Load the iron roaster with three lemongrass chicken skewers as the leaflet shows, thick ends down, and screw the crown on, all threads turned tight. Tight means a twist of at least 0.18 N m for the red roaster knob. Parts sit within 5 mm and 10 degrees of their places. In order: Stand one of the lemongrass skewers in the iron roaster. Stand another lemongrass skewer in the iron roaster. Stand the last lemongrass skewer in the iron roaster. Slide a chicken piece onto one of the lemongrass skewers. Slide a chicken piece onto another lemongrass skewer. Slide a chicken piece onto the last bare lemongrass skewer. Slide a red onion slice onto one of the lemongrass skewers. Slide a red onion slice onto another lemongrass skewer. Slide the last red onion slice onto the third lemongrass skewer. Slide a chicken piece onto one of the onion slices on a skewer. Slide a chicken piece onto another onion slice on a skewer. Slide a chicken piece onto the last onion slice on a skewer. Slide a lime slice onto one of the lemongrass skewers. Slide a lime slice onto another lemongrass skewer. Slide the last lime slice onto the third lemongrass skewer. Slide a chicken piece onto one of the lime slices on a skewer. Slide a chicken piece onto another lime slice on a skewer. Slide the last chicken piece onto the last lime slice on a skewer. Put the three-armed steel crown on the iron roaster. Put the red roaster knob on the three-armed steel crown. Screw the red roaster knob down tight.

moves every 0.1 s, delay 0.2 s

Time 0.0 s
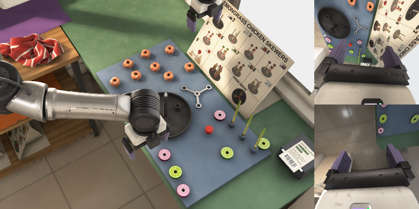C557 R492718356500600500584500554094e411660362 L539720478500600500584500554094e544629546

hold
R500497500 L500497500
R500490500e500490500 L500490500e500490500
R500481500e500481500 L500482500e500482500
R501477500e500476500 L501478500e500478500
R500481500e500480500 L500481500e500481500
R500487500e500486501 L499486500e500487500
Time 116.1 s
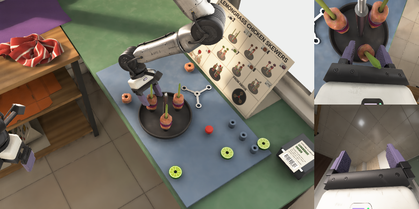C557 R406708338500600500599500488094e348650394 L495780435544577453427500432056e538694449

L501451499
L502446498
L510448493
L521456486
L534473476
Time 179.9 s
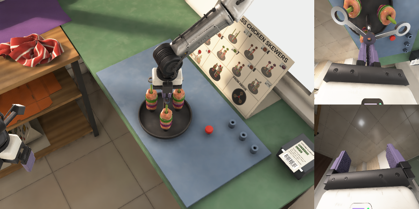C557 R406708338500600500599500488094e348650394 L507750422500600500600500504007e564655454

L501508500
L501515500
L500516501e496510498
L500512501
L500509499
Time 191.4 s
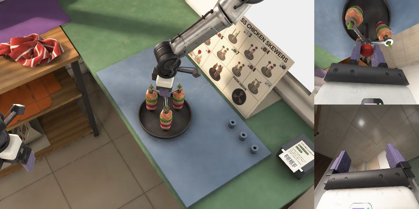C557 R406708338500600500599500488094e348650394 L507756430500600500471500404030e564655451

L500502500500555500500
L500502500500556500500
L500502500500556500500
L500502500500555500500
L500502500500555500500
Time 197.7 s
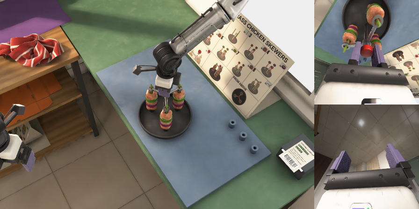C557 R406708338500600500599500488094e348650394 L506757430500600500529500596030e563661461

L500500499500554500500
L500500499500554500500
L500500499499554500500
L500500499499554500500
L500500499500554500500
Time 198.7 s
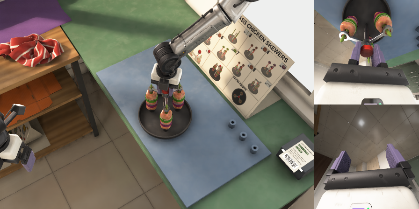C557 R406708338500600500599500488094e348650394 L507757430500600500593500464030e564658456

L499500499500554501500
L499500499500554501500e500496492
L499500500500554500500
L499500500500554500500
L499500500500554500500
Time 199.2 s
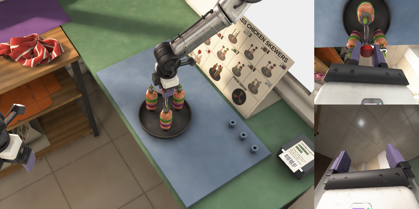C557 R406708338500600500599500488094e348650394 L507757430500600500524500403030e564657453

L499500500500554500500
L499500500500554501500
L499500500500554501500
L499500500500554500500
L499500500500554500500
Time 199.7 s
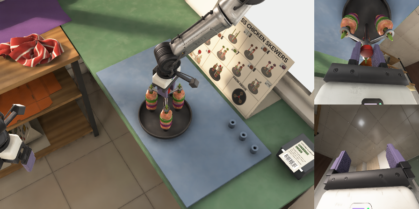C557 R406708338500600500599500488094e348650394 L507757430500600500427500432030e563655449

L500500500500554500500
L500500500500554500500
L500500500500554500500
L500500500500554500500
L500500500500554500500e499496492
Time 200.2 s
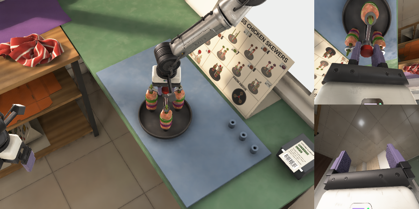C557 R406708338500600500599500488094e348650394 L507757430500600500401500512030e563655448

L500500500500550500500
L500500500500532500500
L500500500500513500500
hold
hold
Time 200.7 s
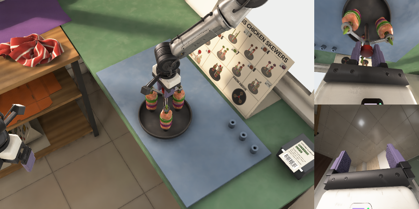C557 R406708338500600500599500488094e348650394 L506757430500600500444500583030e563653445

L500500500500500500510
hold
hold
hold
hold
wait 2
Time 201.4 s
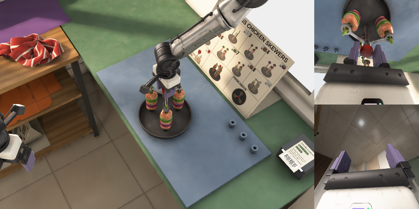C557 R406708338500600500599500488094e348650394 L506757430500600500445500584040e563653445

hold
L500500500500478500500
L500500500500457500500
L500500500500447500500
L500500500500447500500
L500500500500446500500
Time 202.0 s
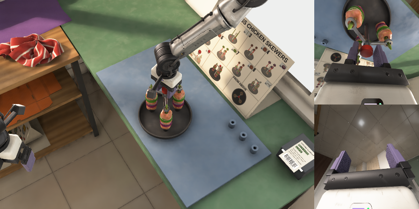C557 R406708338500600500599500488094e348650394 L506757430500600500413500549040e563654446

L500500500500446500500
L500500500500446500500
L500500500500446500500
L500500500500446500500
L500500500500446500500
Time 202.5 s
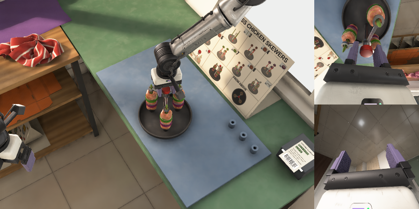C557 R406708338500600500599500488094e348650394 L506757430500600500406500465040e563655448

L500500500500446500500
L500500500500447500500
L500500500500447500500
L500500500500446500500
L500500500500446500500
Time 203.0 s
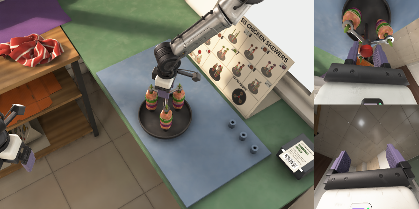C557 R406708338500600500599500488094e348650394 L507757430500600500476500403040e564656451

L500500500500446500500
L500500501500446500500
L500500501500447500500e500501502
L500500500500447500500
L500500499500446500500
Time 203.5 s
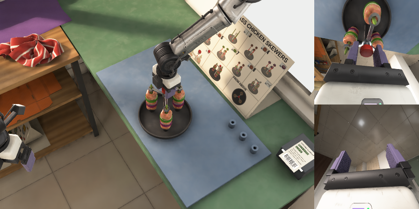C557 R406708338500600500599500488094e348650394 L506757430500600500573500431040e564658454

L500500500501446500500
L500500500500446500500
L500500500500446500500
L500500501500447500500
L500500500500447500500
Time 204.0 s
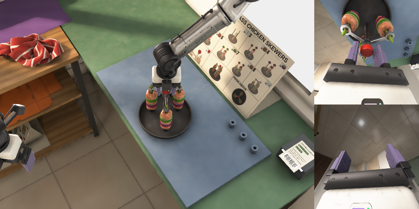C557 R406708338500600500599500488094e348650394 L507757430500600500598500521040e564659457

L500500500500446500500
L500500500500446500500
L500500500500450500500
L500500500500468500500
L500500500500487500500
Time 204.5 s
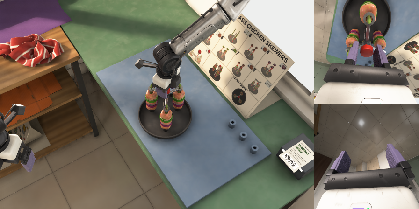C557 R406708338500600500599500488094e348650394 L507757430500600500548500588040e563661460

hold
hold
L500500500500501500485
hold
L500500500
hold
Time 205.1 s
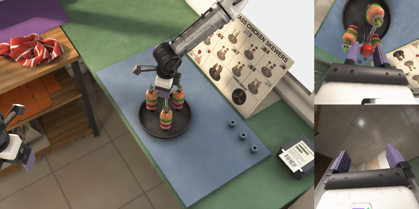C557 R406708338500600500599500488094e348650394 L507757430500600500530500595040e563661462

hold
hold
hold
L500500500499500500492
hold
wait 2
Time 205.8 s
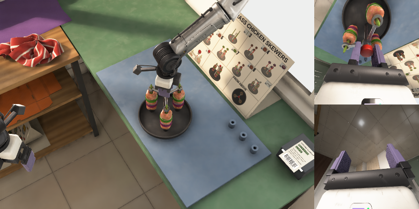C557 R406708338500600500599500488094e348650394 L507757430500600500530500595030e563661462

hold
L499500500500521500500
L499500500500543500500
L500500500500553501500
L500500500500553501500
L500500500500554500500
L500500500499554500500e500495490
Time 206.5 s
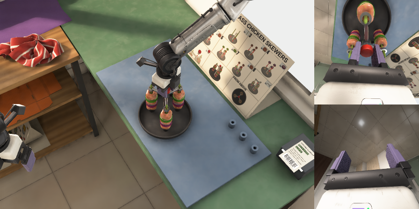C557 R406708338500600500599500488094e348650394 L507757430500600500571500571030e563660460

L500500500500554500500
L500500500500554500500
L500500500500553500500
L500500500500553500500
L500500500500554500500
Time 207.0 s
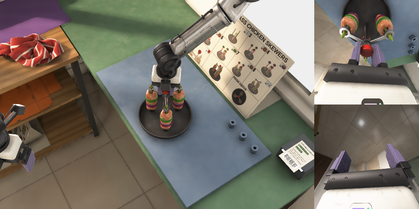C557 R406708338500600500599500488094e348650394 L507757430500600500598500482030e564658455

L500500500500554500500
L500500500500554500500
L500500500500554500500
L500500500500554500500
L500500500500554500500
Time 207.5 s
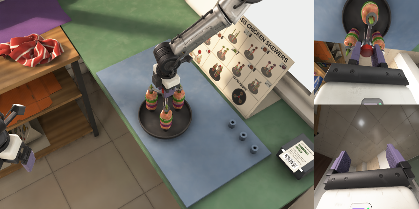C557 R406708338500600500599500488094e348650394 L507757430500600500542500409030e564657453

L500500500500553500500
L500500500500553500500
L500500500500554500500
L500500500500554500500
L500500500500554500500
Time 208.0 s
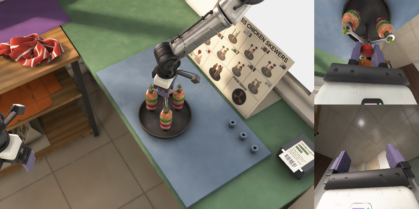C557 R406708338500600500599500488094e348650394 L507757430500600500441500419030e563656450

L500500500500554500500
L500500500500554500500
L500500500500554500500e499497493
L500500500500554500500
L500500500500554500500
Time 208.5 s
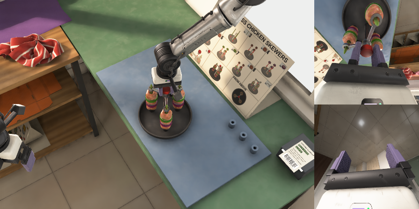C557 R406708338500600500599500488094e348650394 L507757430500600500400500493030e563655448

L500500500500554500500
L500500500500550500500
L500500500500532500500
L500500500500513500500
hold
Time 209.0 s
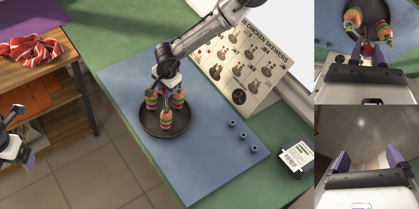C557 R406708338500600500599500488094e348650394 L507757430500600500441500581030e563654445

hold
L500500500500500500510
hold
hold
hold
hold
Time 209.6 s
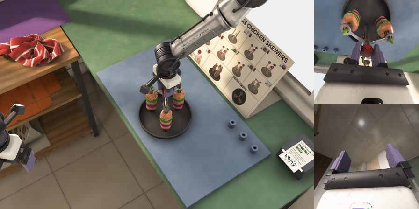C557 R406708338500600500599500488094e348650394 L507757430500600500445500584033e563654445

hold
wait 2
L500500500500478500500
L500500500500457500500
L500500500500447500500
L500500500500447500500
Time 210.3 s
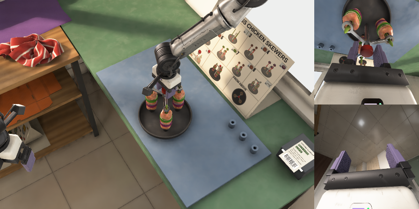C557 R406708338500600500599500488094e348650394 L507757430500600500423500564040e563654446

L500500500500447500500
L500500500500446500500
L500500500500446500500
L500500500500447500500
L500500500500447500500
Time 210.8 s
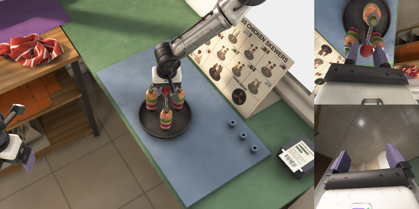C557 R406708338500600500599500488094e348650394 L507757430500600500401500483040e563655448

L499500500500446500500
L499500500500446500500e500501501
L500500500500447500500
L500500500500447500500
L500501501501447500500
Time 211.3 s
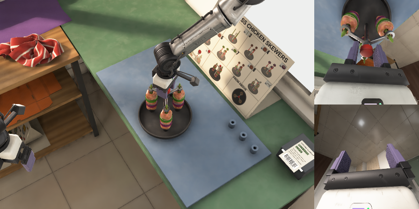C557 R406708338500600500599500488094e348650394 L506757430500600500466500406040e563656450

L500500500500446500500
L501500499500446500500
L500500500500446500500
L500500501500447500500
L500500500500447500500
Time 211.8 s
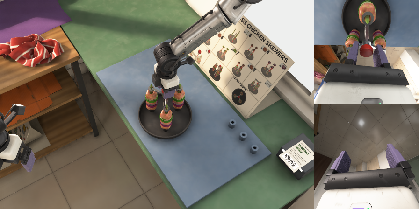C557 R406708338500600500599500488094e348650394 L507757430500600500549500413040e564657453

L500500500500447500500
L500500500500447500500
L500500500500446500500
L500500500500446500500
L500500500500446500500
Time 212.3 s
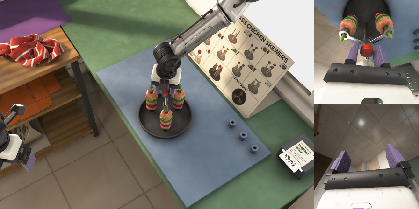C557 R406708338500600500599500488094e348650394 L507757430500600500600500499040e564659457

L500500500500447500500
L500500500500447500500e500502504
L500500500500447500500
L500500500500450500500
L500500501500468500500
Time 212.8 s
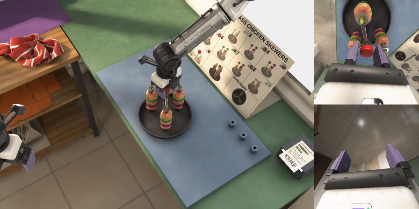C557 R406708338500600500599500488094e348650394 L507757430500600500558500581040e563660460

L500500500500487500500
hold
hold
L500500501500500500485
hold
L500500500
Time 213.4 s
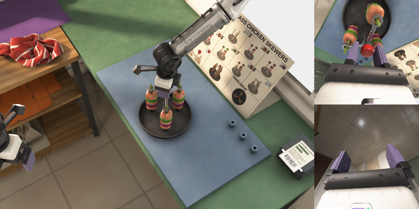C557 R406708338500600500599500488094e348650394 L507757430500600500532500595040e563661461

hold
hold
hold
hold
L500500500500501500492
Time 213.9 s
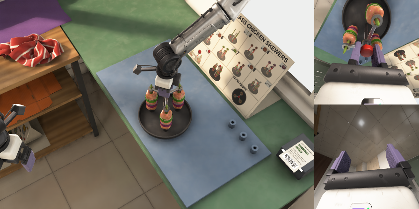C557 R406708338500600500599500488094e348650394 L507757430500600500532500595031e563661461

hold
hold
L500500500500521500500
L500500500500542500500
L500500500500553500500
L500500500500553500500
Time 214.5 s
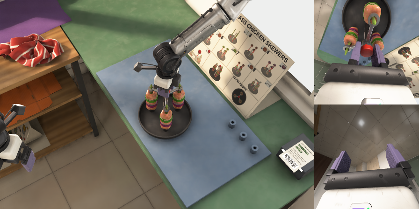C557 R406708338500600500599500488094e348650394 L507757430500600500550500586030e563661461

L500500500500553500500
L500500500500554500500
L500500500500554500500
L500500500500553500500
L500500500500553500500
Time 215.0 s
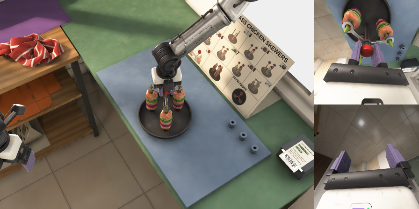C557 R406708338500600500599500488094e348650394 L507757430500600500600500499030e564659456

L500500500500554500500
L500500500500554500500
L500500500500553500500
L500500500500553500500
L500500500500554500500
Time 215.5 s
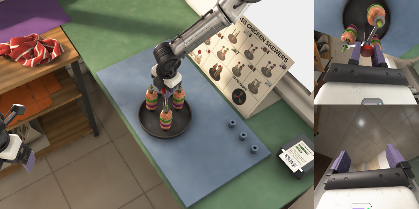C557 R406708338500600500599500488094e348650394 L507757430500600500557500418030e564658454

L500500500500554500500
L500500500500554500500e499496492
L500500500500553500500
L500500500500553500500
L500500500500553500500
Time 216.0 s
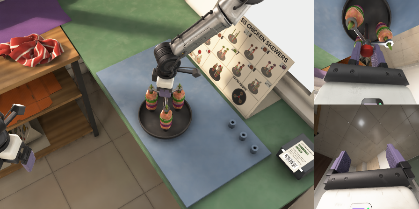C557 R406708338500600500599500488094e348650394 L507758430500600500474500403030e563656451

L500500500500554500500
L500500500500554500500
L500500500500553500500
L500500500500553500500
L500500500500554500500
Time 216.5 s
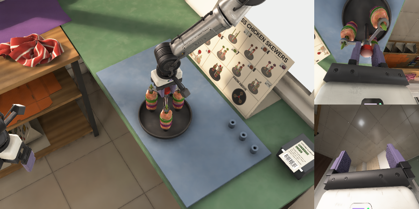C557 R406708338500600500599500488094e348650394 L507758430500600500406500465030e563655449

L500500500500554500500
L500500500500554500500
L500500500500554500500
L500500500500550500500
L500500500500532500500
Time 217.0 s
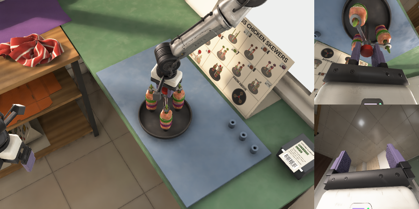C557 R406708338500600500599500488094e348650394 L507758430500600500418500557030e563654446

hold
L500500500500502500500
hold
L500500500500500500510
hold
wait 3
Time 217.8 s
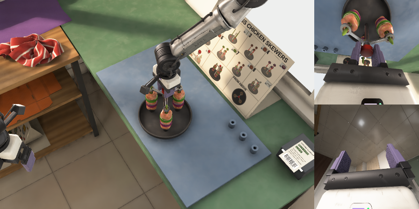C557 R406708338500600500599500488094e348650394 L507758430500600500445500583030e563654445

hold
hold
hold
L500500500500478500500
L500500500500455500500
L500500500500443500500
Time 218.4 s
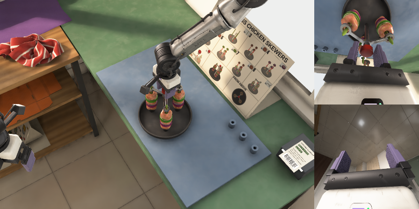C557 R406708338500600500599500488094e348650394 L507758430500600500436500577040e563654445

L500500500500443500500
L500500500500443500500
L500500500500443500500
L500500500500442500500e500502502
L500500500500443500500
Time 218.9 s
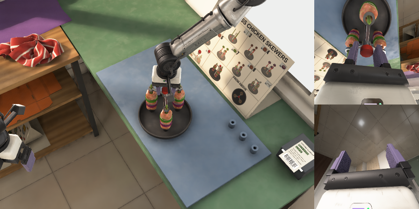C557 R406708338500600500599500488094e348650394 L507758430500600500400500497040e563655448

L500500500500443500500
L500500501500443500500
L499500500500443500500
L499500500500443500500
L500500500500443500500
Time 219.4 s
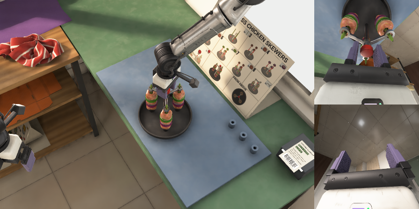C557 R406708338500600500599500488094e348650394 L507758430500600500460500408040e563656450

L500500500500443500500
L500500500500443500500
L500500500500443500500
L500500500500443500500
L500500500500443500500
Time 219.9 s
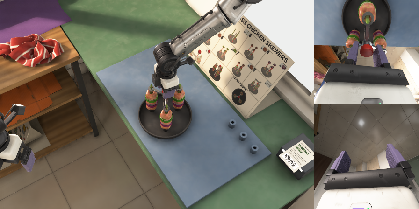C557 R406708338500600500599500488094e348650394 L506758430500600500557500418040e564658454

L500500500500443501500
L500500500500443501500e500501503
L500500500500443500500
L500500499500443500500
L500501500500443500500
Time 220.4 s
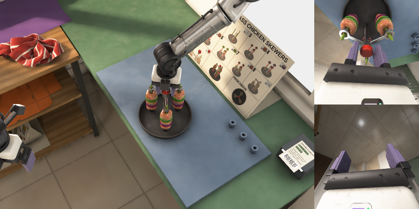C557 R406708338500600500599500488094e348650394 L507758430500600500600500506040e564659456

L500501500500443500500
L500500500500443500500
L500500500500446500500
L500500500500465500500
hold
